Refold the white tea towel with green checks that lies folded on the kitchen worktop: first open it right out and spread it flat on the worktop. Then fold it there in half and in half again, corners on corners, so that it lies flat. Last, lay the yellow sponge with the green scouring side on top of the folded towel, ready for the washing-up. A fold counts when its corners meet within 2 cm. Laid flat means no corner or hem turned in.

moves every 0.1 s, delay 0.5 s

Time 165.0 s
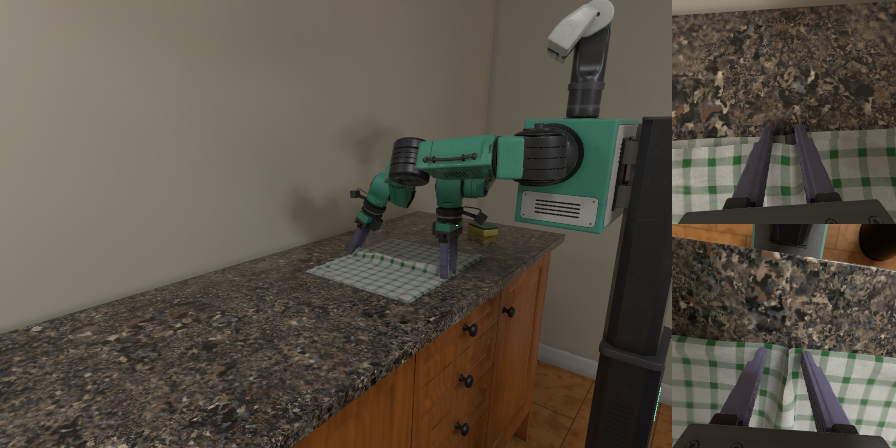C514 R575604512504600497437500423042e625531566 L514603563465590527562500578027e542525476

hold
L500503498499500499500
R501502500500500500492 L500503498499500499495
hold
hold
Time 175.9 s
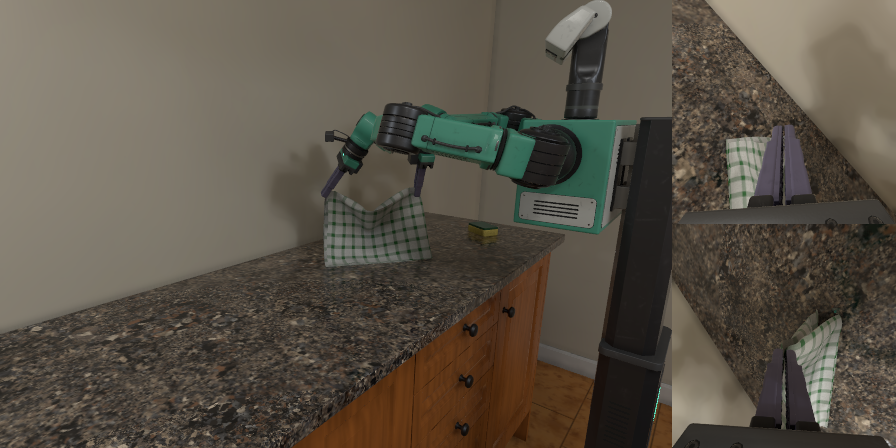C514 R559557567491592539518540410003e634506570 L490555548444579524480459589002e534507460

R480493533509484503500 L494491492507484502500
R481494527507487504500 L494494495506488503500
R481495521505490504500 L495496499505491503500
R482497517504492504500 L496497501504492503500
R482498514504493504500 L497497502503493503500
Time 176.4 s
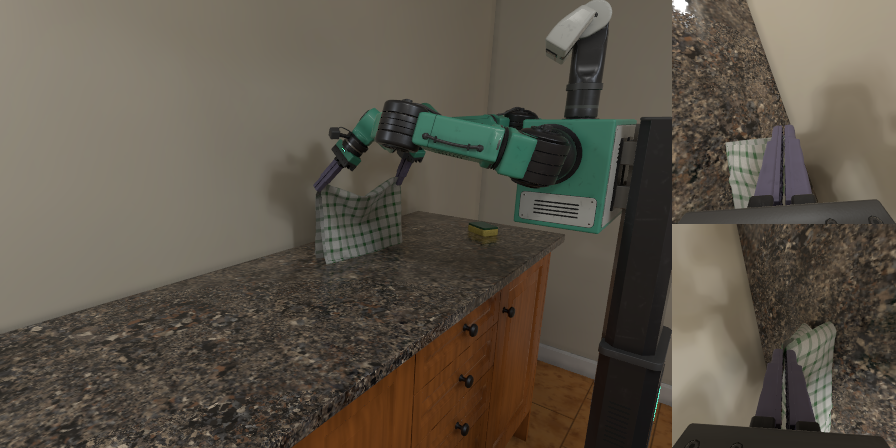C514 R547552589471583548547556431003e638508572 L486549542434574514452444567002e534506458

R484498513503494504500 L497497501503494503500
R489498510502495503500 L498497501502496503500
R493498506502497502500 L499498500502497502500
R497498502 L500498499
hold
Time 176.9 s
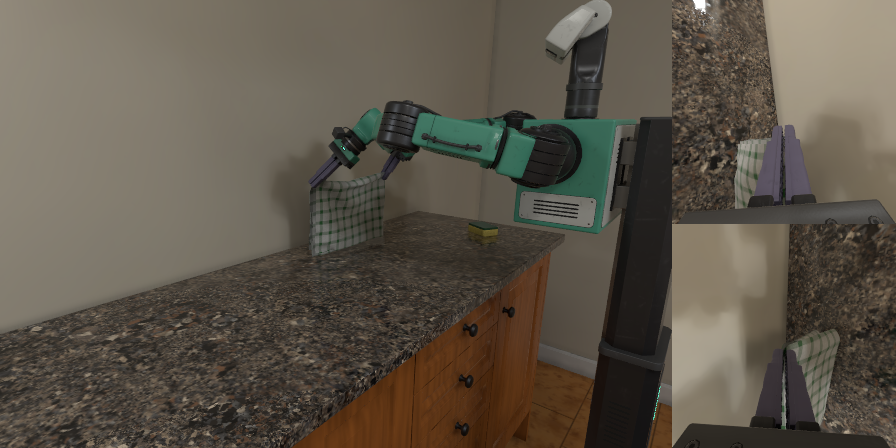C514 R537550601458577549554564446003e637510572 L483547542428569508444436553002e535507462

hold
R501499499
hold
hold
hold
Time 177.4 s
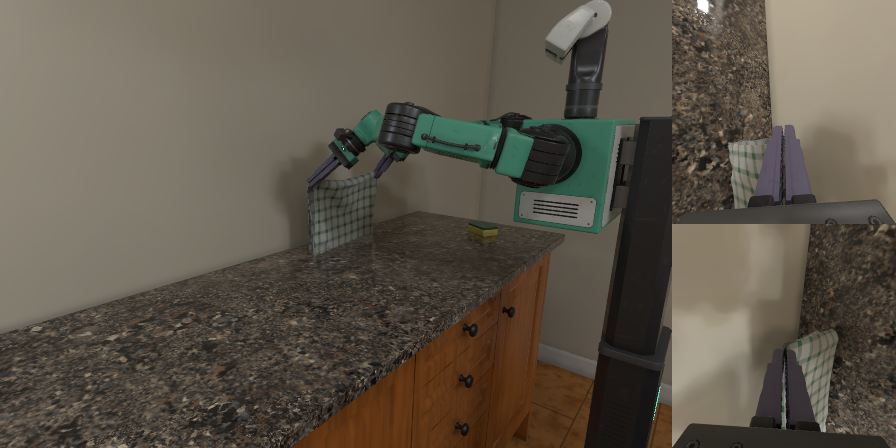C514 R533549605454574548555567450003e636511572 L482547542426567507444433548002e536507464

hold
hold
hold
hold
hold
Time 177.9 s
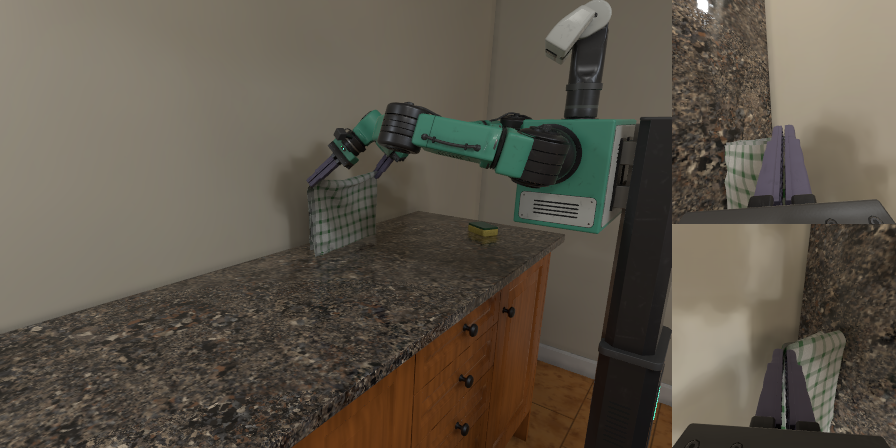C514 R533549605454574548555567450003e636511572 L482547542426567507444433548002e536507464

hold
hold
hold
hold
R506504494 L506504494499500499500
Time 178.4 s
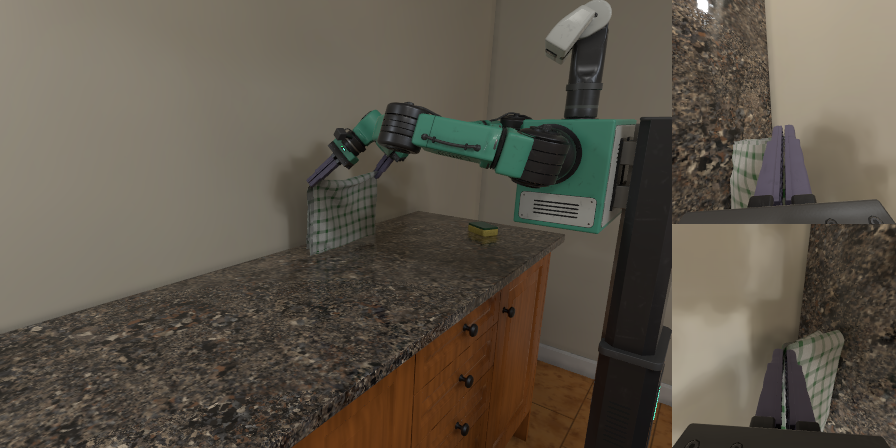C514 R533549605454574548555567450003e636511572 L482547542426567507444433548002e536507464

R512510489499499499500 L512510488
R521519482497499497500e514502505 L521519481498500497500e495501488
R528526476496500496500 L528527475496500496500
R531531472497500496500 L531532471496499496500
R530535472497500496500 L531536471497499497500
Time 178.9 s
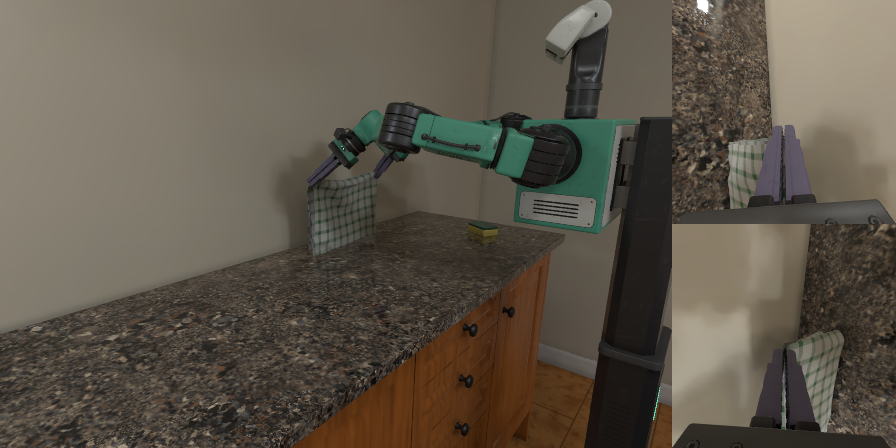C514 R534550604454574549555567450003e636511572 L482547542427568506443434549002e535507463

R530538473497500497500 L530539472497500497500
R529539474497500497500 L529541472497500497500
R529539474 L529540472498499497500
R529537474499500498500 L529540473499499498500e498514492
R528536474e512512500 L529540473e499514493
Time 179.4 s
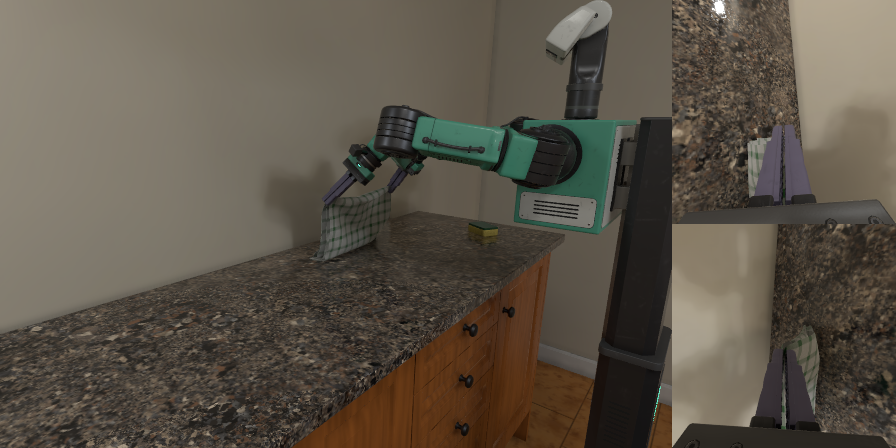C514 R547564592458579544559561447003e647515575 L496562530430571503440439552002e532510454

R527536475 L529539474e499516496
R526532476 L528536475
R525528478 L526532476
R523520479 L523523478
R521513482 L520515481
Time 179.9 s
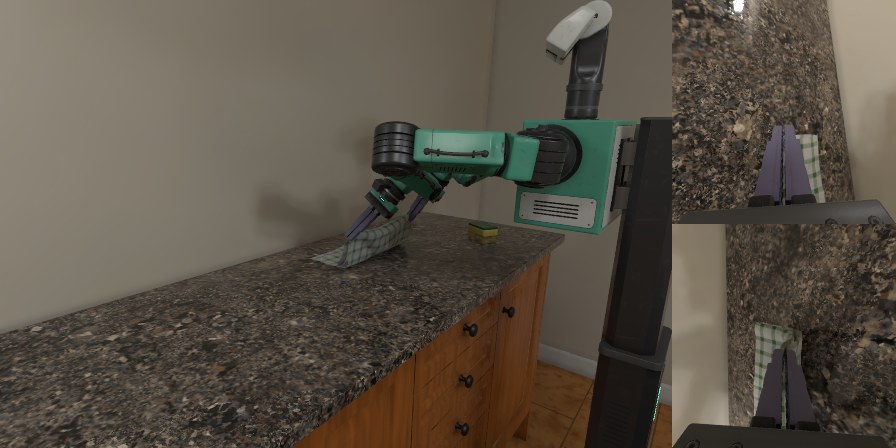C514 R563585579460582542561558445003e656523576 L511584516432574501438442553002e530518447

R515508486 L515509486
R510505491 L510504491
R505502495 L505501495
L502500498
hold
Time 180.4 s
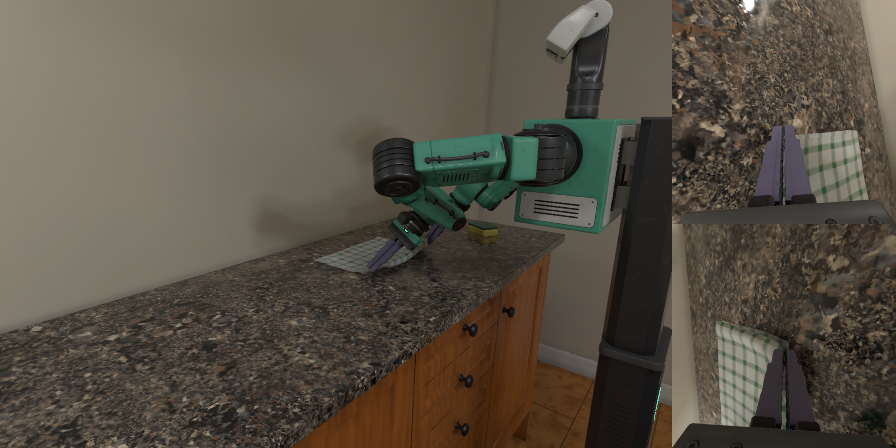C514 R575598568460582542561558445003e662529576 L524599504432574501438442553002e530526445

hold
hold
R499497501500500500510 L499498501500500500511
R498496502500500500523 L497496502500500500524
R497496503 L496495503
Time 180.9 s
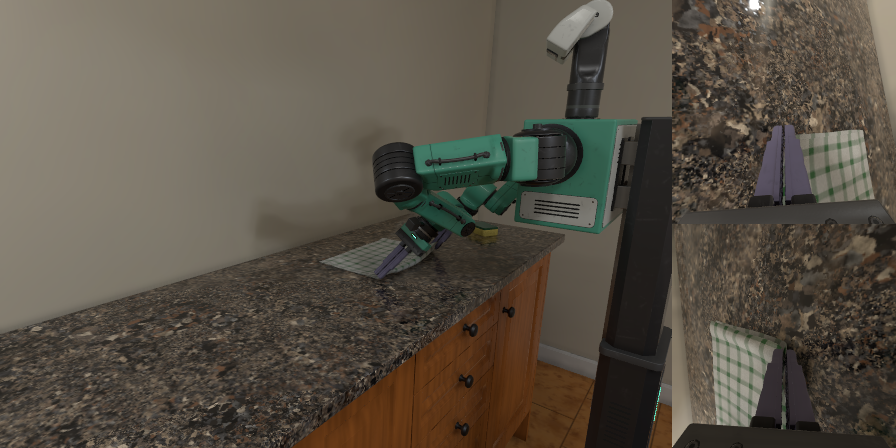C514 R578600566461582542561557445003e663530575 L527600502433574501438443553002e530527444

R498496503 L496495502499500500500
R503494504497500497500 L497494496497500496500
R510491505493501492540 L497492490494500492517
R519486511488504489500 L493488485492501487500
R527482517485508488518 L488484485492503483518
R530479524484514492500 L484483492498505482500
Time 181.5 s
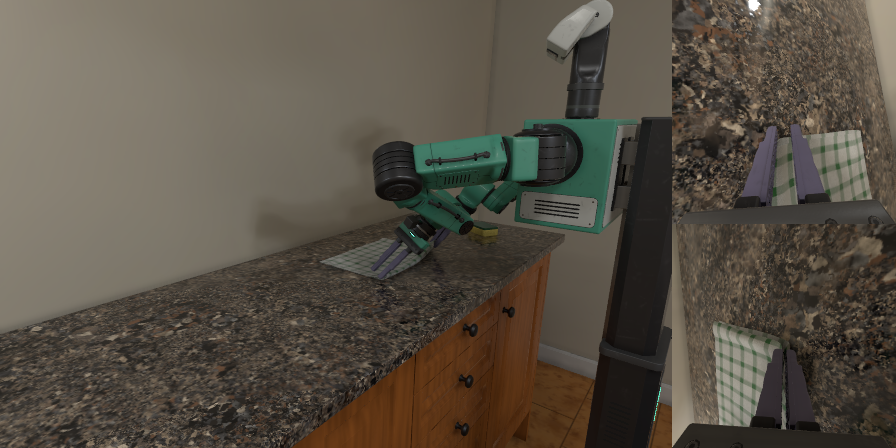C514 R576598567461582542561557445003e662529576 L526599503433574501438443554026e530526444

R530478529486520497517 L481485501504505483518
R530478533487524499500 L478486506508506484500
R530479535488525500500 L477485509511506485500
R530481535490527501500 L478486511511506487500
R530484533491529500500 L480487514509505490500e502493496
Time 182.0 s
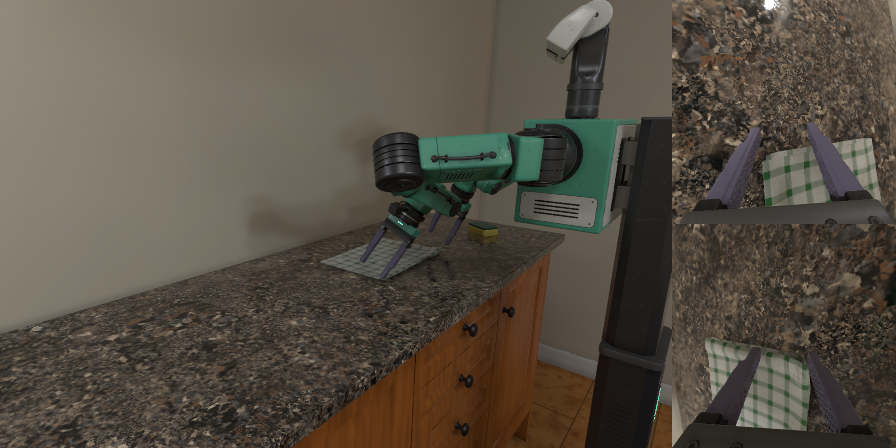C514 R585592573477593528563536431061e671522575 L521593498450586494430463561061e530520431

R530488529492530500500e511496494 L484489517505503494500
R531492527494532499500 L486490521503501497500e496494517
R532495525495534499500 L488492523
R532497524496534499500 L490494522
R531495523496534499500 L490492523
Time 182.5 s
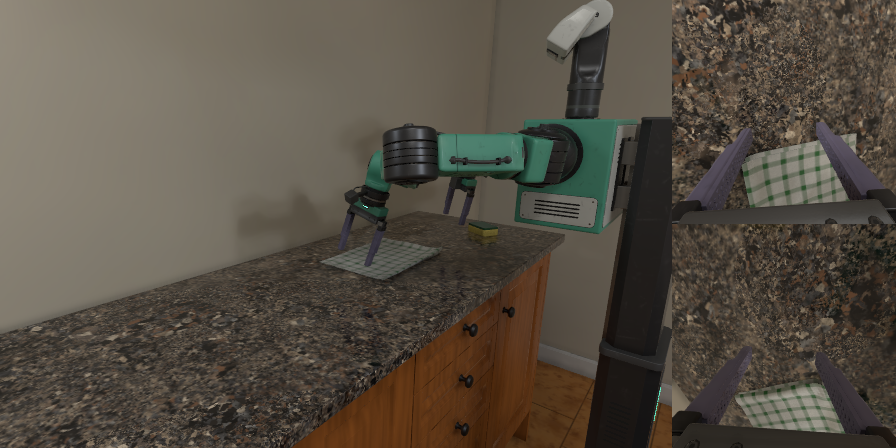C514 R600581592486598514524517405078e683520571 L509586502476596513428473564079e532516421

R531496523496534499500 L489493522
R531496523496534499500 L489493522500500500500
R530496523496534499500 L489493523
R529496521496533499500 L489493522
R527497519496530499500e496496502 L490493520
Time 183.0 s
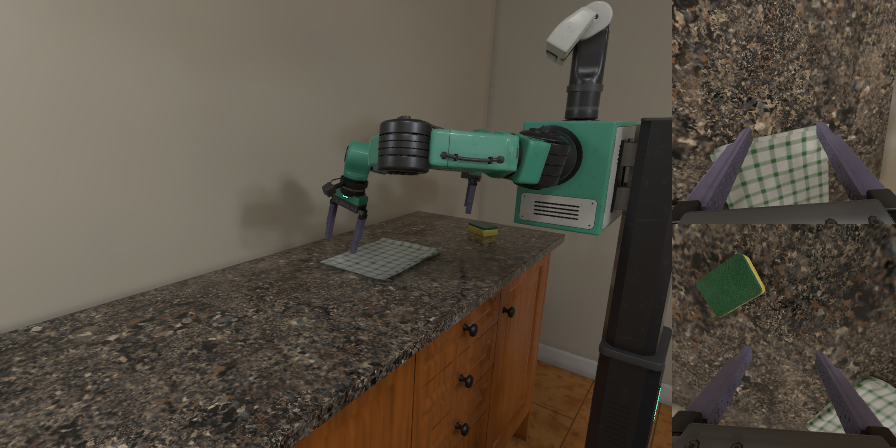C514 R617578606494599509465506407078e689519569 L502582514481597517427474564079e530514432

R520497514497523499500 L493495514
R513497509498515499500 L495496509
R507498503500507499500
hold
R500498498500500500500
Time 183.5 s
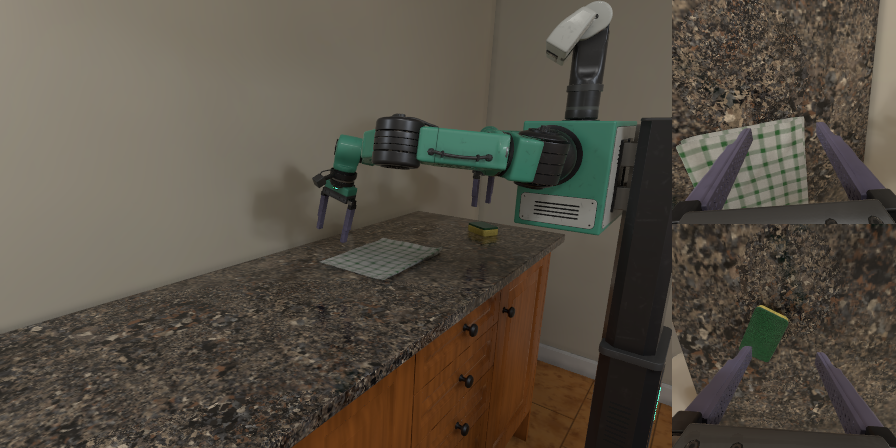C514 R632576619499600503417500445078e690519568 L496578526481597517427475564079e530513446

hold
hold
hold
hold
R500499498
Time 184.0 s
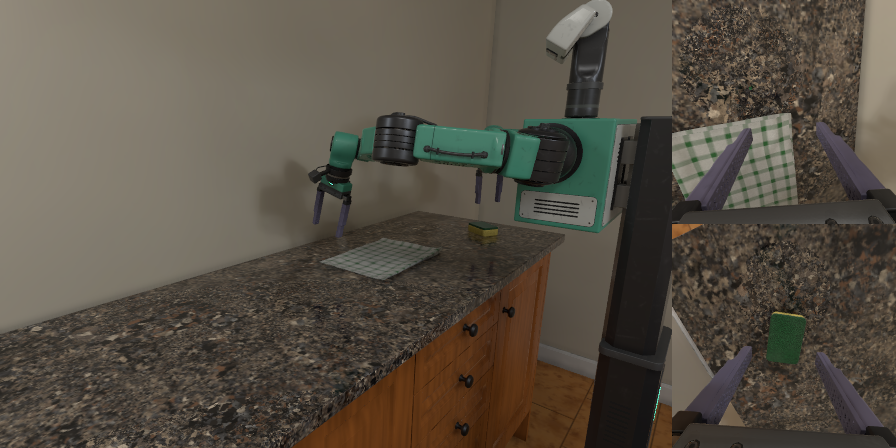C514 R637576622500600500408500462078e689518568 L494577530481597517428474564079e531513449

L499500498
R500499498
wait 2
R500506499 L508500501500497500491
R499515500501501500500 L517502504500494499482
R498526502501503500500 L529504508500489497500
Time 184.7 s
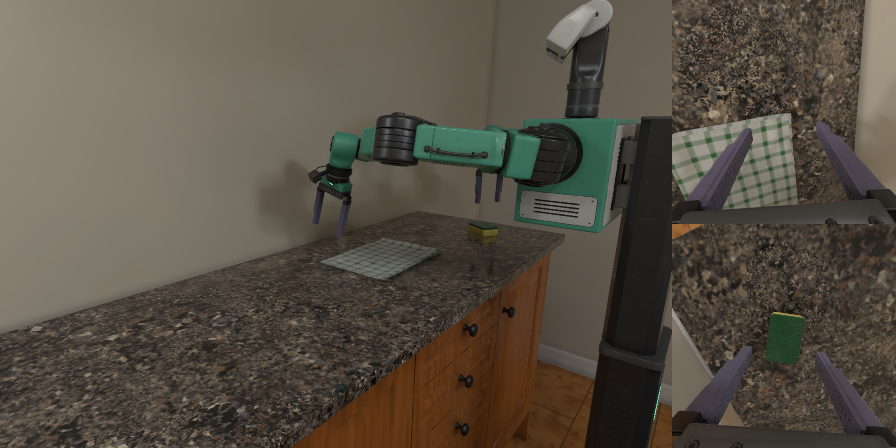C514 R637576622500600500408500462078e689518568 L494577530481597517427474564079e531513449

R497534503500503500500 L539507512500485496490
R497537503500503500500 L545508514500483496500
R498535502 L548508516500482495491e506498520
R499529500 L549508515500481495500
R500523499e494501504 L549508515500481495490
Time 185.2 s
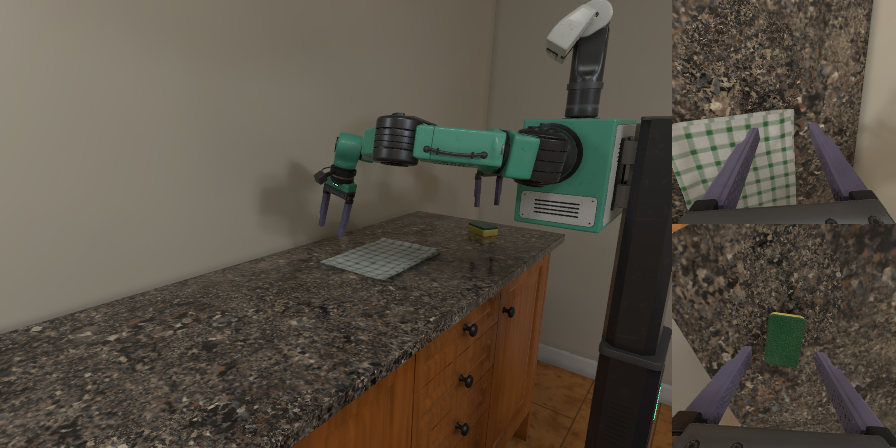C514 R636582623500600500407500463078e688519569 L500578532481597515422476557061e531513451

R501516498e495499503 L549508515501481495500
R500509499501501501472e497499502 L548509515501481495491
R500504498 L549509514500481495500
R500500499500500500500 L549508515500481495490
L549508516501481495500
